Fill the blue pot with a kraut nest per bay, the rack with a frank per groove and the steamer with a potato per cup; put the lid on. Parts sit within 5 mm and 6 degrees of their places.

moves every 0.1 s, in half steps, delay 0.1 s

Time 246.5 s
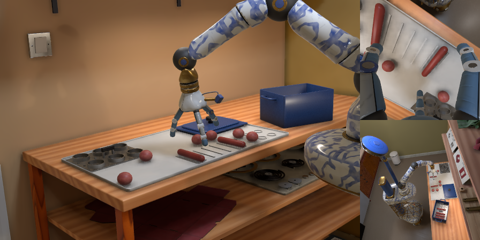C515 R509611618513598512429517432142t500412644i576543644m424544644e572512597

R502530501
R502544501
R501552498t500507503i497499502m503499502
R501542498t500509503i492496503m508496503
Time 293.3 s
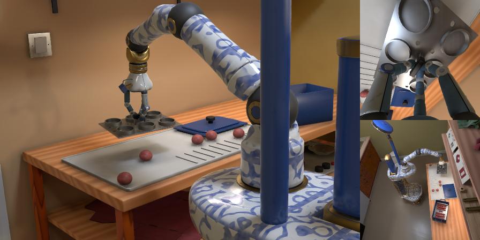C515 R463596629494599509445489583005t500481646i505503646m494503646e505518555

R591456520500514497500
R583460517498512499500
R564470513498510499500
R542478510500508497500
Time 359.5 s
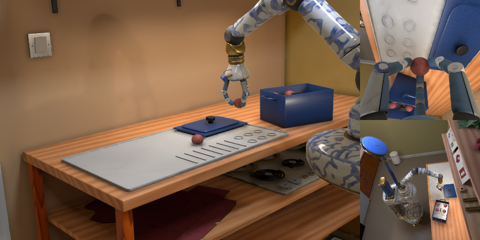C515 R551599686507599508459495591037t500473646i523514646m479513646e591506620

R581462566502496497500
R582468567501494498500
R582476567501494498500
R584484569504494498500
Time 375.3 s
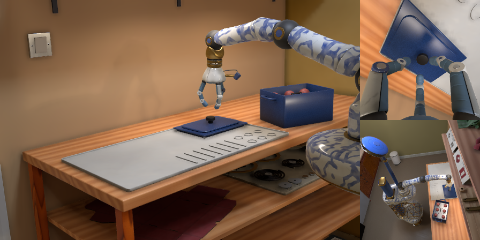C515 R525606704494600507439502421045t500469646i527515647m474515647e586537642

hold
R500498500
hold
hold
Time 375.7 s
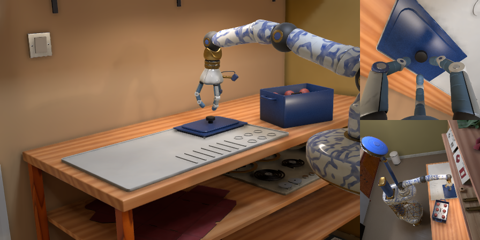C515 R523606704493600507439502420045t500469646i527515647m474515647e584539642

R497514500
R496530499500498500500
R496544499
R498550499t500502501i497498500m503498500
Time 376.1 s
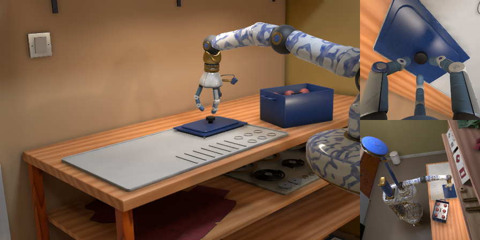C515 R522609704493600507440502420045t500469646i527515647m474515647e584541642

R500544500t500504501i495497500m505497500
R500530500t500505500i495497500m505497500
R500514500t500506500i495497500m505497500
Rt500506500i495497500m505497500
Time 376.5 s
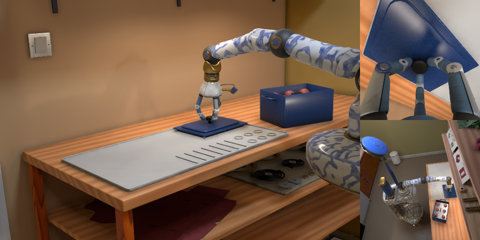C515 R522619704493600507440501420036t500473647i522513647m478512647e583544643

Rt500501500i499500500m505497500
Rt500506497i492495496m507496496
Rt500517492i479488489m519489489
Rt500522490i474485485m524486485
Ri476485486m523487486
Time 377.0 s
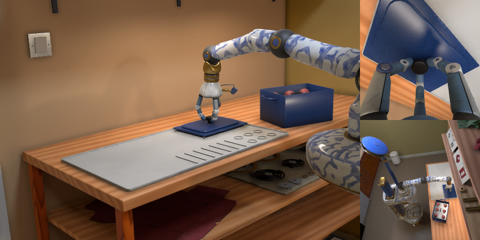C515 R522619704493600507440502420031t500476647i520512647m481511646e583545643

R500498500t500520491
R500490500
R500480500
R500462500t500521490i475484485m524486485
R501448498t500523488i472482482m527484482
R501448498t500526487i469481479m530482479
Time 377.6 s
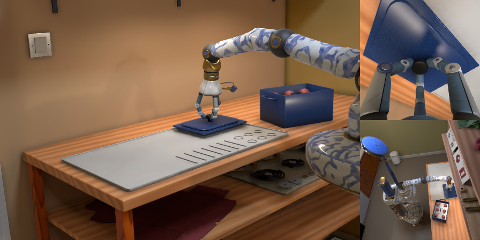C515 R522616704493600507440501420030t500476647i520512647m481511646e583543643

R501458498t500527485i468480477m531482477
R501478498t500527486m531482478
R501490498
hold
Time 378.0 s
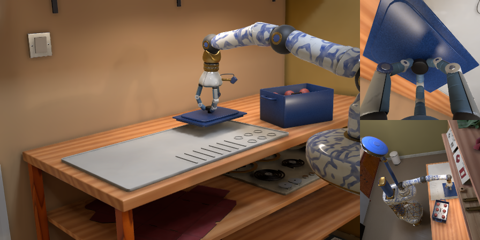C515 R522609704493600507440502420029t500476646i520512647m482511646e584541642

hold
R506476502
R515454506500502500500
R538432512502506501500
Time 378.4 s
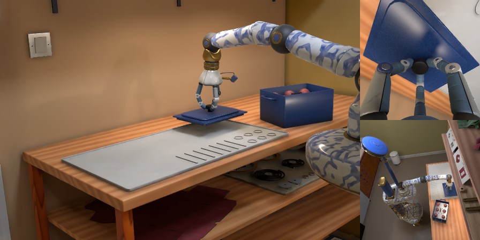C515 R522607704494600507440501420029t500476646i520512647m482511646e584541642

R559422517502508501500
R573418522500508500500
R579426523500510500500
R588444528501512498500m530481478
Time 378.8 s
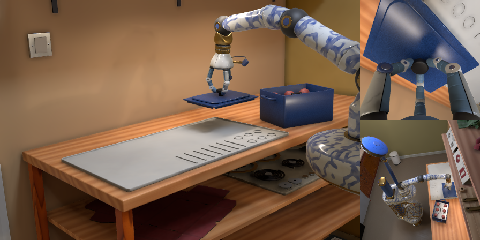C515 R536591708493599508435502424029t500476646i520512647m482511646e592528642

R599458530501512498500
R603476531500512500500
R605488532500512500500
R606492533501512498500
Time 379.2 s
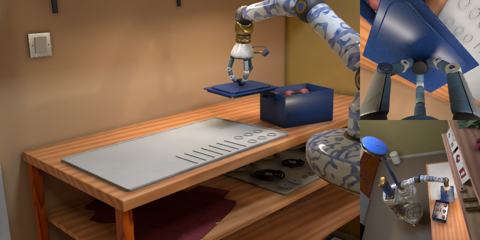C515 R554584714494599509430502429029t500476646i520512647m482511646e604517642

R605492532503512500500
R603492531502514501500
R605492532500514500500
R602494532501512498500
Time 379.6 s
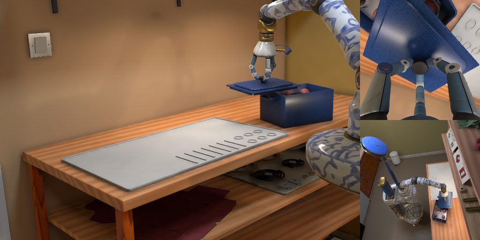C515 R580584722494599511422502437029t500476646i520512647m482511646e616511642

R593494528501510498500
R571492521502510501500
R547492513
R523492506501502498500
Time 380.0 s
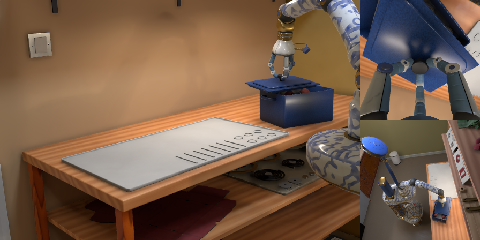C515 R597584728495599512418503443029t500476646i520512647m482511646e624510644

R506494499
hold
hold
hold
